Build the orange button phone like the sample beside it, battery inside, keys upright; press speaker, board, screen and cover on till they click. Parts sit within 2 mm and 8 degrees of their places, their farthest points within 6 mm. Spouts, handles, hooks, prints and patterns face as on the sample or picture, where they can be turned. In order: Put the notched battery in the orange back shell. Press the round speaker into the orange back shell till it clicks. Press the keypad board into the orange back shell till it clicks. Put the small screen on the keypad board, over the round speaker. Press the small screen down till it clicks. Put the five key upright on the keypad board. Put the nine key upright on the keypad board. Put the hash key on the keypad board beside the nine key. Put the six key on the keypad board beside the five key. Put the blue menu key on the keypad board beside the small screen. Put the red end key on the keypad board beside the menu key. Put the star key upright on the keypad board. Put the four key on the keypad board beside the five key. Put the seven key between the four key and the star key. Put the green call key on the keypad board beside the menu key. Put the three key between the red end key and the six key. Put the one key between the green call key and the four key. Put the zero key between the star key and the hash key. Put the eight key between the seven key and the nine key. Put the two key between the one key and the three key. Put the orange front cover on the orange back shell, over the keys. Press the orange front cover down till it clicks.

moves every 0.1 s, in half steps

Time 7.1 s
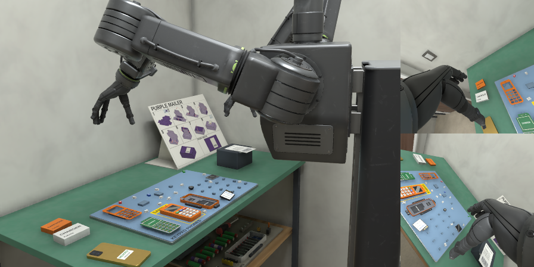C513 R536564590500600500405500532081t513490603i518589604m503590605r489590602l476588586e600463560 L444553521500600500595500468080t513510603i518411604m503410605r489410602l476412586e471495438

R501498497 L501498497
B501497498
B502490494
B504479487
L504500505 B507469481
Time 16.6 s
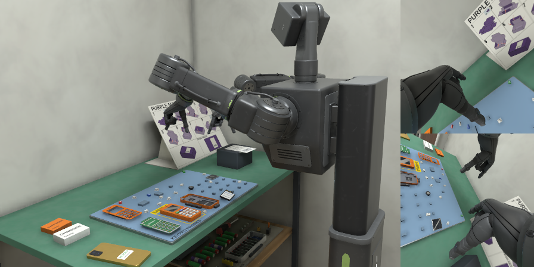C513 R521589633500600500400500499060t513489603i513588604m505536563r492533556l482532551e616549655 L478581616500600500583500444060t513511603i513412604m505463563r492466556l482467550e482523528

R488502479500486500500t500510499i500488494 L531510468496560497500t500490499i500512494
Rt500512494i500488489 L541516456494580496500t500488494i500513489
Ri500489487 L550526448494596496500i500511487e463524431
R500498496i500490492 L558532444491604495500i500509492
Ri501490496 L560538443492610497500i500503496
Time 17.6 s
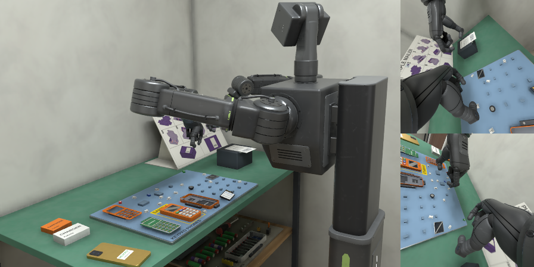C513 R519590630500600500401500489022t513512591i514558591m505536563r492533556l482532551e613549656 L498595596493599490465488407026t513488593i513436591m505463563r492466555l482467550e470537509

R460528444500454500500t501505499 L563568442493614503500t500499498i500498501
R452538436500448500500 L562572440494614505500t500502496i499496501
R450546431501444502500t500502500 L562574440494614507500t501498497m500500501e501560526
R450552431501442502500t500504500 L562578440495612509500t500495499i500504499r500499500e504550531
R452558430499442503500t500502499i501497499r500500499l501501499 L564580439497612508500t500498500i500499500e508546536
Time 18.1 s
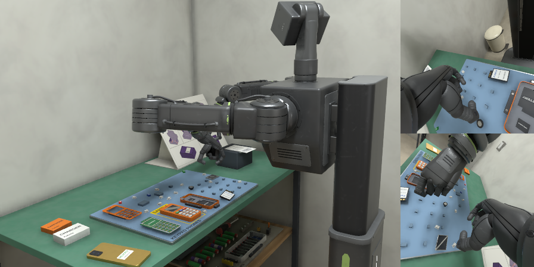C513 R509598618501600500411501455015t514519591i514557592m505536563r492533556l482532551e598552656 L510610584482598496411481459025t513487590i513436591m505463563r492467556l482468550e470549512

R452566430498442501500t501508497i502491496m500500498r500500498l501501498e408536483 L563582437497612508500i500499500
R450570431500442500500t500501500i500498500m500500499r500500499l501500500 L559574441499606507500e513544536
R450574431501442502500i499503501m500500501r500500501 L550566448502596508500e514540535
R450582431501442502500m500500501r500500501l500500501 L541558456503578505500e510534526
R450582431501444502500 L530548466502558504500
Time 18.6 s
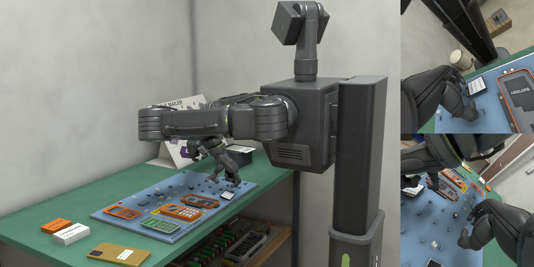C513 R499612605501600500436500423012t514522590i514556591m505536562r492533556l482533550e579560652 L521625574478597511407476527025t513487591i513435591m505463563r492466556l482467550e472557518

R453578434501446502500 L519534480501534502500
R459570440499450503500 L510522489
R466560452499460503500
R476550463501470502500
R487536477
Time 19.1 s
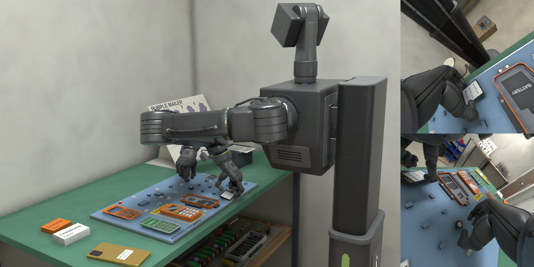C513 R490627594500600500464500407013t514521590i514557591m505536562r492533556l482533550e564571643 L523630571479597514412475541025t513487591i513435591m505463563r492466556l482467550e473559520

R494522487e482508484
R500510496500498500500
hold
R502500499
hold
hold
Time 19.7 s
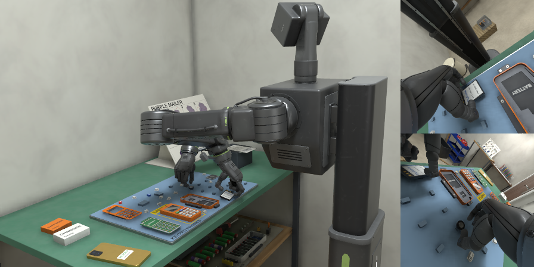C513 R489630592500600500467500406013t514521590i514557591m505536562r492533556l482533550e562572641 L523630571479597514412475541025t513487591i513435591m505463563r492466556l482467550e473559520

hold
hold
R503498501 L503498496
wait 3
R507504497 L499504498
R513510494 L497510499501500502500
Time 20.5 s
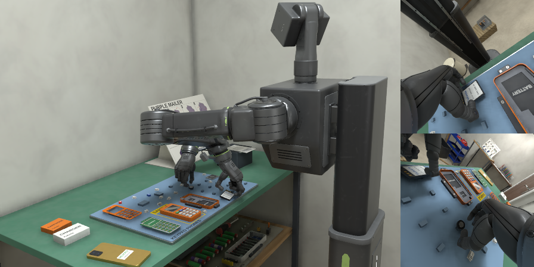C513 R489630593500600500467500406013t514521590i514557591m505536562r492533556l482533550e562572641 L523630571479597514412475541025t513487591i513435591m505463563r492466556l482467550e473559520

R513512494 L498512501
R509510496 L500510500
hold
hold
hold
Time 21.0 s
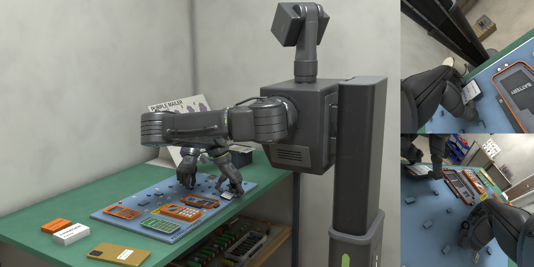C513 R491632592500600500467500406013t514521590i514557591m505536562r492533556l482533550e563573641 L523632571478597514412474541025t513487591i513435591m505463563r492466556l482467550e473560520

Rt500505500i500495500 Lt500496500i500505500
hold
Li501505500
Ri501495500
Rt500499499i500498499 Lt500500499i500503499m500500499
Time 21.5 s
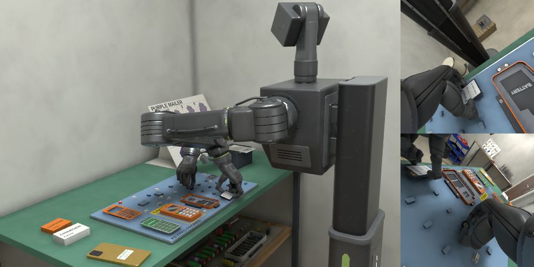C513 R491631592500600500467500406007t514525591i515553592m505536562r492533556l482533550e563573641 L523631571478597514412474541021t513484591i514439592m505463563r492466556l482467550e473560520

Rt501501498i501496498m500500498r500501498l500500498 Lt500497499i500505498m500500497r500500498l501499498
Rt501502498m500500497r500500497 Lt501494498i501507497
Rt501505498i501496498 Li501506498m500500497r500500497
Rt500505498i501495498m500500497r500500498l501500498 Lt500492498i501508498m500500497l500500498
Rt500506498i501494498r500500498 Lr500500498
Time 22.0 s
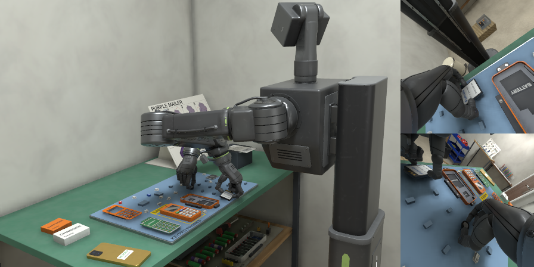C513 R491632592500600500467500406007t515525590i515552591m505536558r492534553l482533548e563573641 L523631571478597514412474541021t514484591i514439592m505463558r492466553l482467547e473560520

Rt500504498i500495498m500500497r500500498l501501498 Lm500500497r500500498l500500498
Rt500502499i500497499r500500498l500500498
Rl500500498 Lm500500497r500500498l500499498
Rm500501499r500501499l500501499
R499498498 L502498499m500500498r500500498l500499498
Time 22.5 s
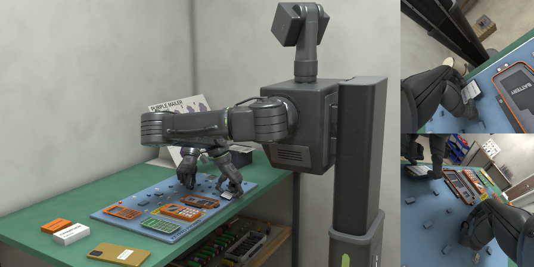C513 R491632592500600500467500406007t515525590i515552592m505537556r492534550l482534545e563573641 L523631571478597514412474541021t514484591i514439592m505463554r492466550l482466545e473560520

R499490498 L502492499
R503480501500494500500 L501482497500498500500m500499498r500499498
R516468510500470500500 L496476495497488499500
R531462523500444500500 L489474490494474496500
R541466531500422500500e485478496 L478474486490452494500
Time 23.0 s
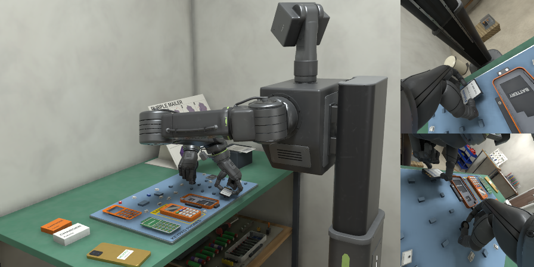C513 R493627594500600500485500401008t515525590i515552592m505537555r492534550l482534545e563571642 L522628571478597511409476534021t514484591i514439592m505462552r492465548l482465543e472559519

R543476535500418500500t500503499i501496498e478464495 L469474481489434490500
R532486525499438498500t500504499i501495498r500501499e477466493 L461480478488420488500r500499499l500499499
R518492514499464498500m500500499r500501498l500500499e484478494 L458486476488414484500
Rt500505498i501494497m500500498l500500498e491490495 L456494472490410483500
Rt500504498i500496498 L456496472491408482500
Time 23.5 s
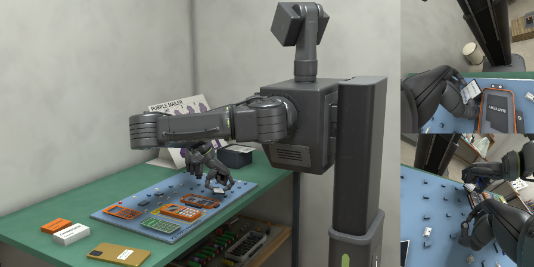C513 R498625598500600500518500402008t514524591i515552592m505537554r492535548l482535544e560566641 L514625566487599492403486480021t514484591i514439592m505462552r492464547l482464543e468558504

Rt500503499i500497499m501500500l501500500 L454500473493408481500
Rm500500501r500500501l500500501 L454504473497410479500
Rm500500502 L456512472500414480500e505508398
L461518474500422482500e509510412
L469520477502436486500e511508429
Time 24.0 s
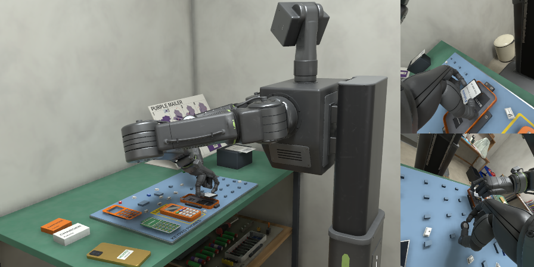C513 R498625598500600500518500402008t514524591i515552592m505537556r492535549l482534544e560566641 L505627560507599488430497428021t513484591i514439592m505462552r492464547l482464542e468560484

L479518483502452490500e510510451
L487514491502472495500e506506471
L496510495
hold
hold
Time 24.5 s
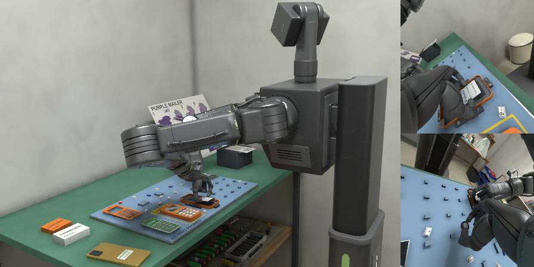C513 R498625598500600500518500402008t514524591i515552592m505537556r492535549l482534544e560566641 L503630559513599491443500418021t513484591i514439592m505462552r492464547l482464542e469561477

hold
L502500499500500500500
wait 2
L506502499504498498500
L508506498505498496500
L508508498
L506508499
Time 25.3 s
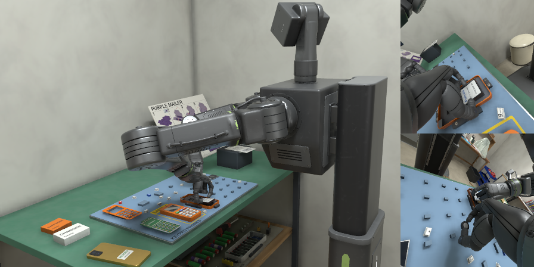C513 R498625598500600500518500402008t514524591i515552592m505537556r492535549l482534544e560566641 L504631559514599493444502417021t513484591i514439592m505462552r492464547l482464542e470562476

hold
L502502499t500495499i501507498
L500500500t500498499i500502499
L500500500t500501500i500499500
Lt500502500i500498500
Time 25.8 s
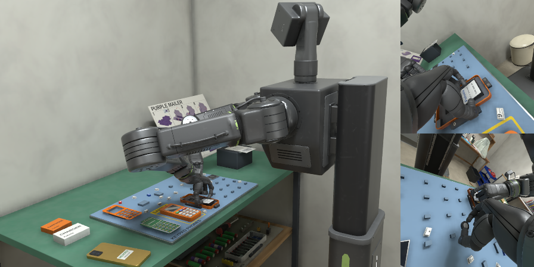C513 R498625598500600500518500402008t514524591i515552592m505537556r492535549l482534544e560566641 L504631559515599493444503417021t514484591i514438592m505462552r492464547l482464542e470562476

Li500498500
hold
Lt500497500i500504500m500501510r500502508l501503508
Lt500495500i500506500
L502498499
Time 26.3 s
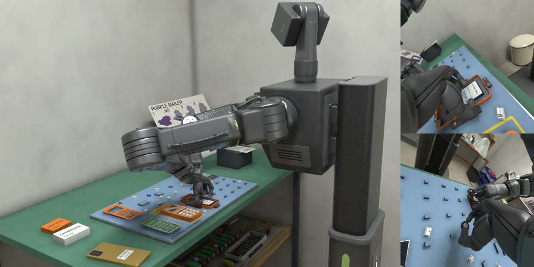C513 R498625598500600500518500402008t514524591i515552592m505537556r492535549l482534544e560566641 L504631559515599493444502417018t514483591i514440592m505464560r492466553l482467548e470562476

L502498499502500504500t500496500i501506500l500500502
L503498501504500509500i501506500
L501498502506500513500i501506500
L501498502506500513500t501498500i501506500
L500498500506500513500t501497500i501506500
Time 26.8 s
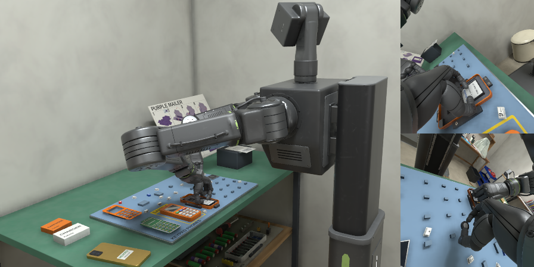C513 R498625598500600500518500402008t514524591i515552592m505537556r492535549l482534544e560566641 L503631559509599496444502417010t514479591i515449592m505463562r492466555l482467550e470562476

L500500500506500513500t501496500i501506500
L500500500506500513500t500496500i500506500
L500502500506500513500t500496500i500506499
L502504499t500496500i500504499
L502508499t500496499
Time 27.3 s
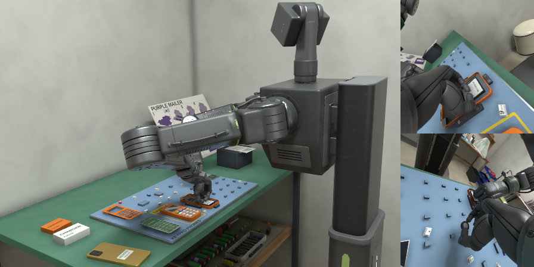C513 R498625598500600500518500402008t514524591i515552592m505537556r492535549l482534544e560566641 L503632560501600500444500417000t515473591i516457592m505463562r492466555l482467550e470561475

L502512499t500495500
L502514499t500495500
L502514499t500496500
L502512499t500501501i499492502
L502504499t500507501i498486502
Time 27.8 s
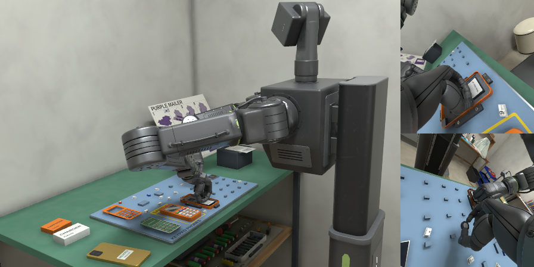C513 R498625598500600500518500402008t514524591i515552592m505537556r492535549l482534544e560566641 L503632560500600500444500417000t514467589i516458590m505463562r492466555l482467550e470562475

L502498499t500509501i498484502
L502492499t500510502i498485503e498490505
L504490498t500508502i498490502
Lt500503501i499496501
L504494498t500496499i500505499m500500499l500500499
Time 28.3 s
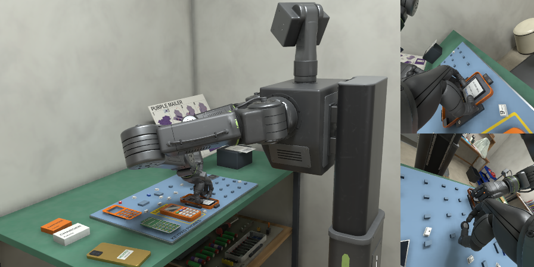C513 R498625598500600500518500402008t514524591i515552592m505537556r492535549l482534544e560566641 L503631560501600500444500417013t514478591i514440592m505463562r492466555l482467550e470560475

Lt501492497i502510497m500500497r500500498l500500498
Lt500498500i500502500m500501500r500500501l500500501
Lt500502501i500499501m500500501r500500501l500500501
Lt500502500i500500501m500500501r500500501l500500501
R500498487e491494495 L503494501t500501500i500500501m500500501
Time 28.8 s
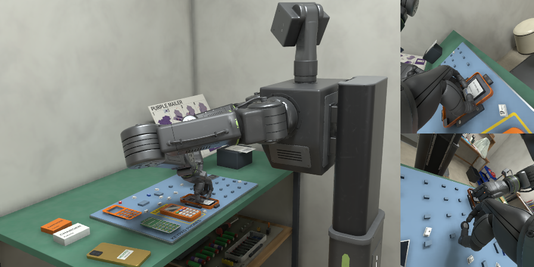C513 R498625598500600500518500402008t514524591i515552592m505537556r492535549l482534544e560566641 L503631560501600500444500417008t515475590i515445592m505463562r492466555l482467550e470560475

R496498464e481486489 L502486499t500499499i500503499l500500499
R495498456e475484485 L492478488
Re481486489 L476472467501500502500t500501500i500501499
L455472437501498502500i500498501
L432474408t500502501l500500501
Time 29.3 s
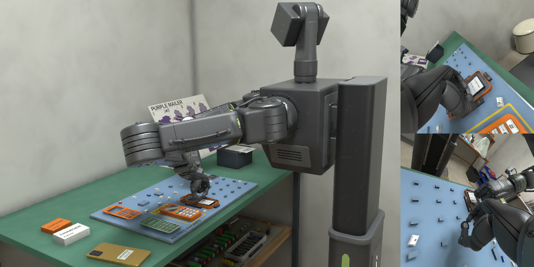C513 R497625593500600500518500402008t514524591i515552592m505537556r492535549l482534544e557564640 L499627555500600500444500417007t515475590i515447591m505464562r492466555l482467549e471558469

R497498475 L416482387498496501500
R490498436 L407488378
R482500400 L403498373498496501500
R479504380e443506445 L402506371
R479514384 L412516382500496500500
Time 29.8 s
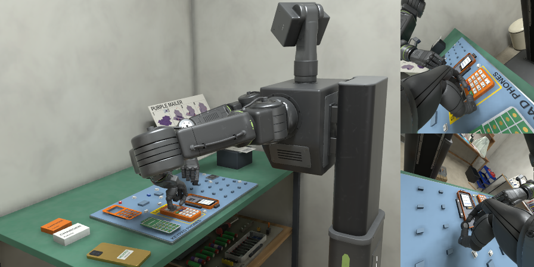C513 R494625580501600500518500402008t514524591i515552592m505537556r492535549l482534544e551564634 L480625532500600500446500416009t515476591i515445592m505464562r492466555l482467550e482556447

R484528404i501496498l501500501 L428522403
R492534435t501504499 L451524434
R497528466t501504498i501495497m500500499l500500499 L474520464
Ri501496498r499500499
R503506496t500503499i500497499l500500499
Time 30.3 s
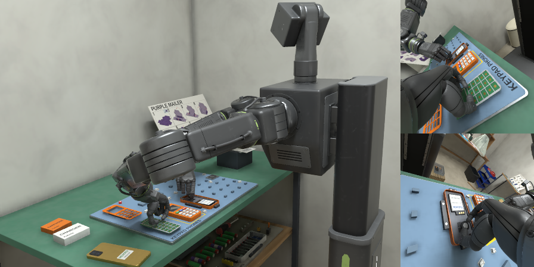C513 R491630567501600500518500402008t515524591i515552591m505537555r492535549l482534544e545568627 L470630519500600500447500415009t515476591i515445592m505464562r492466555l482467550e487556441

Rl500500501 L502502499498500501500
Rm500500501r500500501
Ri501497498
L503498501
hold
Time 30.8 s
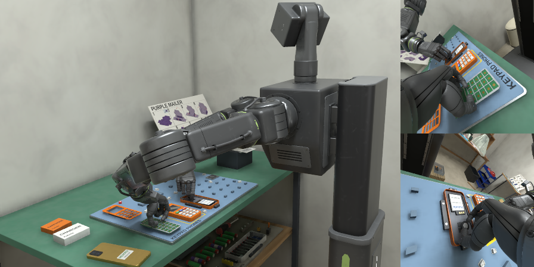C513 R491630567500600500518500402008t514524591i515552591m505537556r491535550l482534545e545568627 L470630519500600500447500415009t515476591i515445592m505464562r492466555l482467550e487556441

hold
hold
R504498503 L505496502
hold
hold
hold
